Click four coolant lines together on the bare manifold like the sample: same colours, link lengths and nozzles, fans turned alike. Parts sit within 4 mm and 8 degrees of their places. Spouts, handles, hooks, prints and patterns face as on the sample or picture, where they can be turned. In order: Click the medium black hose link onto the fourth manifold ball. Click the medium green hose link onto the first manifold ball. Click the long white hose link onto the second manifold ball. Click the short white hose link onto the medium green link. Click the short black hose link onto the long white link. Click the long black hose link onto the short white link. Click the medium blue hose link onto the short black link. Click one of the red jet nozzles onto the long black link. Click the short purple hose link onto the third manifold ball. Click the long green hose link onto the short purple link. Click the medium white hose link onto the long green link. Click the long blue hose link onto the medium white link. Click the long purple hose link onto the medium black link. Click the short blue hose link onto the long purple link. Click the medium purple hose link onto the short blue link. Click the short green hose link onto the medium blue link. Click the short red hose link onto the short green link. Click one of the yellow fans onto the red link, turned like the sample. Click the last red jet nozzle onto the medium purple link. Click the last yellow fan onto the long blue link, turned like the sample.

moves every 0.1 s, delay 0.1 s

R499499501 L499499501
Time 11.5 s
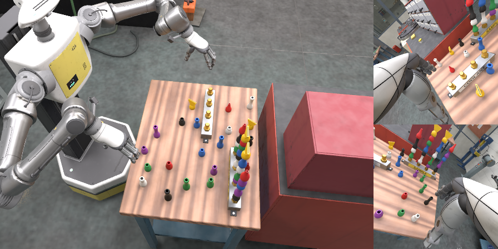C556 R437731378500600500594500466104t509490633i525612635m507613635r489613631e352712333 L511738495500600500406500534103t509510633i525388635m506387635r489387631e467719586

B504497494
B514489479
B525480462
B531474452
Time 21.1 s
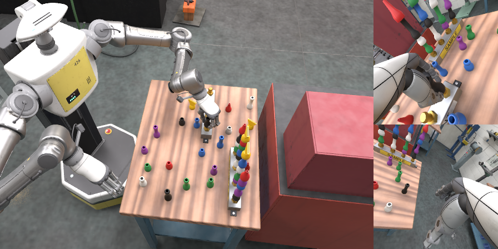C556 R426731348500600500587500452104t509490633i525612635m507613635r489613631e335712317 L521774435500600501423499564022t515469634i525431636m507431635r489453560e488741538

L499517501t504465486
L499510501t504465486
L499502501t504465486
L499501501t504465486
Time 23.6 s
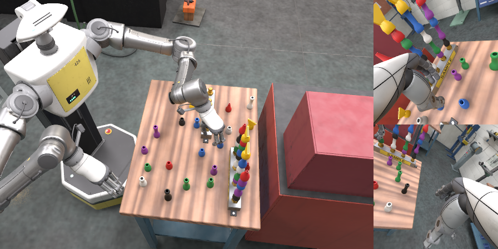C556 R426731348500600500587500452104t509490633i525612635m507613635r489613631e336712317 L521758403499600501427499569041t514478634i526420635m507421635r489457571e493731509

L500512448
L501516449499502499500
L500520452499502499500
L500525460499502499500
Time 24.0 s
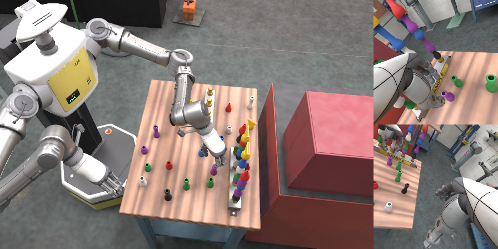C556 R426731348500600500587500451104t509490633i525612635m507613635r489613631e335712317 L521764381499600501430498571041t514478634i526420635m507421635r489457571e489731488

L500527470499502499500
L501525484
L500520495499501499500
L500512501
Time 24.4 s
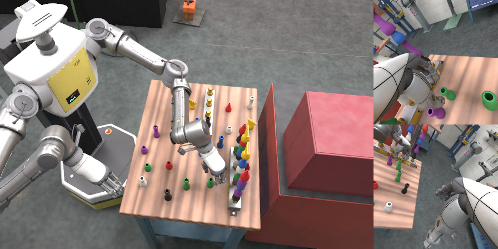C556 R426731348500600500587500452104t509490633i525612635m507613635r489613631e336712317 L522774370499600501431499573041t514478634i526420635m507421635r489457571e483734475

hold
hold
hold
L500515501
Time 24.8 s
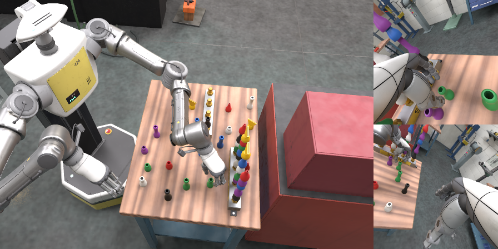C556 R426731348500600500587500452104t509490633i525612635m507613635r489613631e336712317 L522777370500600501432499573041t514478634i526420635m507421635r489457571e483736475

L501530501499500499500e495514499
L501538502
L500532502t500497500i500502500m499501501
L499521502t501494500i500505500m499504501
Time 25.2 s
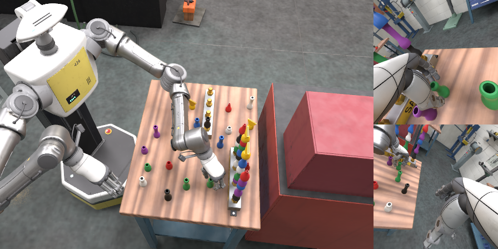C556 R426731348500600500587500452104t509490633i525612635m507613635r489613631e336713317 L522788370500600500432500573041t514478634i526420635m507421635r489457571e481741475

L499509501i500505500m500505500
Lt501494500i500505500m500506500
L499499502t501495500i500505500m500506500
Lt501495500i500505500m500505500
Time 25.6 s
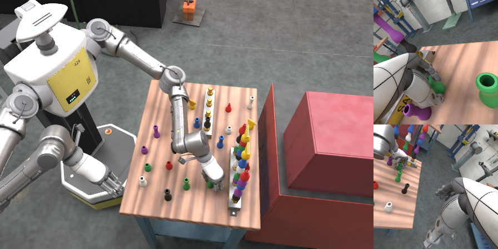C556 R426731348500600500587500452104t509490633i525612635m507613635r489613631e336712317 L522793369501600500432500573029t515471634i526426635m507426636r489457571e480744475

Lt500500499i500505500m500506500
Lt500496499i500502500m500502499
Lt501490497i499503499m500504498r500500498
Lt502483496i499504498m500504497r500500497
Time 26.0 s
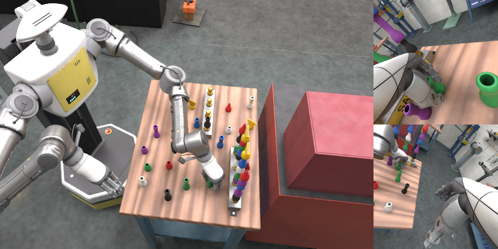C556 R426731348500600500587500452104t509490633i525612635m507613635r489613631e336712317 L522792370501600500432501573026t515472634i526429636m507430636r489457571e480744475

Lt502484496i499506498m500506498r500500497
Lt501485496i499507498r500500497
L499497501t501486496i499508498m500507497r500500497
L499487501t501487496r500500497
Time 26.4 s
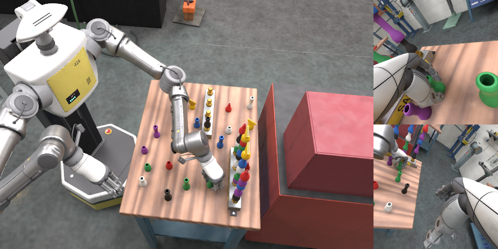C556 R426731348500600500587500452104t509490633i525612635m507613635r489613631e336712317 L522793370500600500432500573024t515469634i526428635m507429636r489456568e480744475

L499475502t501487496r500500497
L500462505t501486497r500499497
L500455511t501486497m499507498r500499497
L501455525t501486496r500499497e515480521
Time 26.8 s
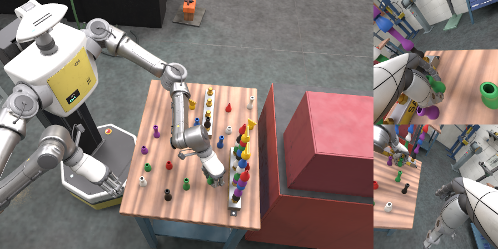C556 R426731348500600500587500452104t509490633i525612635m507613635r489613631e336712317 L522781370501600499432501573024t515469634i526429635m507429635r489456564e482740476

L501461539t501486496e518484535
L502468549t501486496r500499498e518488543
L502474553t501486496
L502478555t501486496r500498499
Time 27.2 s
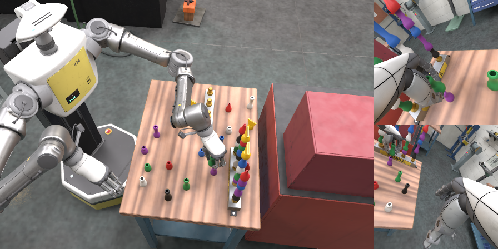C556 R426731348500600500587500452104t509490633i525612635m507613635r489613631e336712317 L523766386501600499432502573023t515469634i526428635m506430635r489455561e489734490

L502482555t501486496
L502483556t501486496
L502485557t501486496
L503487558t501486496
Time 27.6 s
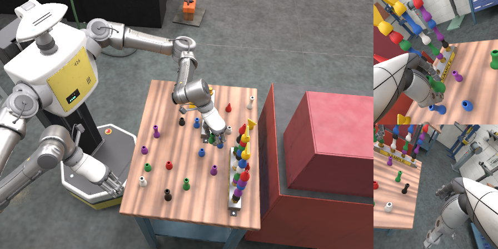C556 R426731348500600500587500452104t509490633i525612635m507613635r489613631e335712317 L524759409501600499432502573023t515469634i526428635m506430635r489453560e493732511

L503489559t500486496
L502490559t500486496e495490553
L502492559t500486496
L502493558t500486496
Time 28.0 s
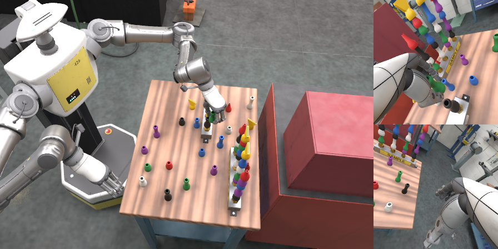C556 R426731348500600500587500452104t509490633i525612635m507613635r489613631e335712317 L525754432501600499432502573023t515469634i526428635m506430635r489453560e492730533

L503494558t500486496m500506498
L503496559t500486496
L502499559t500486496
L502502558t500486496
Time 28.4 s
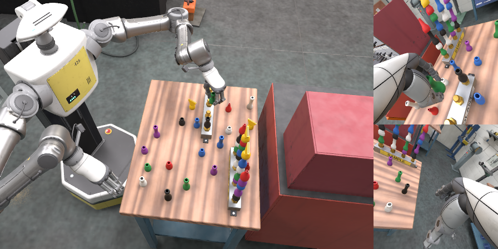C556 R426731348500600500587500452104t509490633i525612635m507613635r489613631e335713317 L526752456501600499432501573023t515469634i526428635m506430635r489453560e486725556

L502504558t500486496
L502510556t500486496
L501516552t500486496
L501525540t500486496
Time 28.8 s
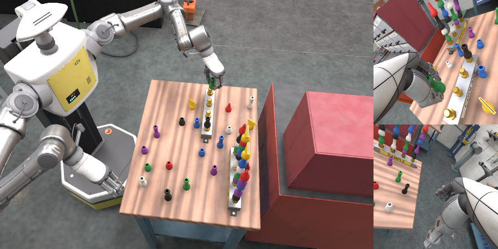C556 R426731348500600500587500452104t509490633i525612635m507613635r489613631e335713317 L527756479501600499432501573023t515469634i526428635m506430635r489453560e474719576

L500530526t500486496
L500529512t500486496e494505506
L500522504t500486496e499506501
L499511500t500486496e501508498
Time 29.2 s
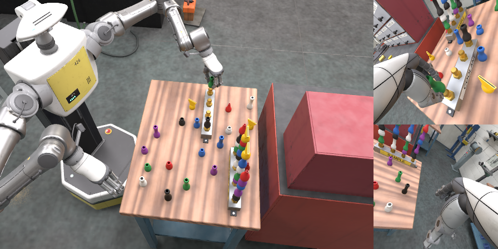C556 R426731348500600500587500452104t509490633i525612635m507613635r489613631e336713317 L528767489500600499432501573023t515469634i526428635m506430635r489453560e466717585

L498503500t499486496e502506497
Lt499486496e501501499
Lt499486496
Lt499486496
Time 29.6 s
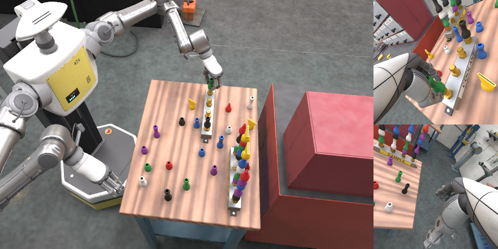C556 R426732349500600500587500452104t509490633i525612635m507613635r489613631e335712317 L527770489500600500432501573023t515469634i526428635m506430635r489453560e466718585

Lt499486496i499508498
Lt499487496
L499499500t499487496
Lt499486496
Lt499486497
L499499500t499486497
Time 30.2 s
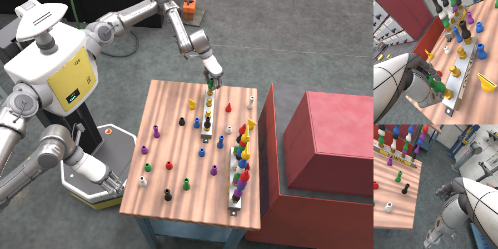C556 R426731348500600500587500452104t509490633i525612635m507613635r489613631e336713317 L528769489500600500432501573023t515469634i526429635m506430635r489453560e466718585

Lt499486496
Lt499486496
L498501501t500477492i498512496m500510496r500501501
L498504502498500500500t502467487i497518494m500515494
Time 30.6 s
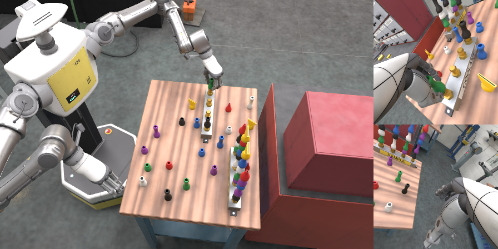C556 R426731348500600500587500452104t509490633i525612635m507613635r489613631e336713317 L527769489500600500432501573023t515469634i526429635m506430635r489453560e466718585

L498507502t502467487m500516494
L498510501t502467487i497519494r500499499
L499513500t502467487
L499516500t502467486
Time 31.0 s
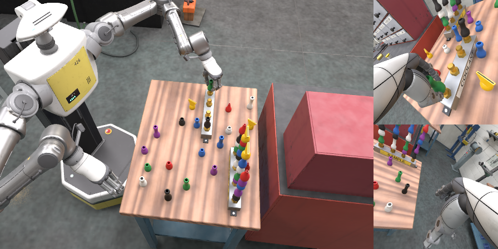C556 R426731348500600500587500452104t509490633i525612635m507613635r489613631e336713317 L527773489500600498432502573022t516468634i525429635m507431635r489454561e465720586

L499516500t502466486
L498517501t502466486
L498513501t504466486i498517494m499515493
L499504500t504466486
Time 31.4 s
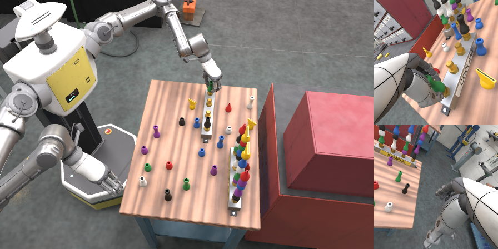C556 R426731349500600500587500452104t509490633i525612635m507613635r489613631e336713317 L527775489502600497432503573021t516468634i525430635m507432634r489453560e465722586

L499500500t504466486
L498500500500500501500t504466486
Lt504465486i498516495m500514494
Lt504465486
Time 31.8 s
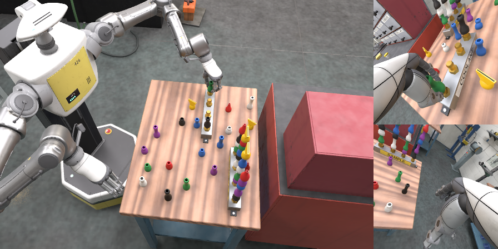C556 R426731348500600500587500452104t509490633i525612635m507613635r489613631e336713317 L527775489500600498432502573021t515468634i525430635m506432634r489453560e465722586

Lt504465486
L498499500t504466486
L498497500t504466486
Lt502482495i499509498m500508497
L498499500t500500501i500501500m500501500
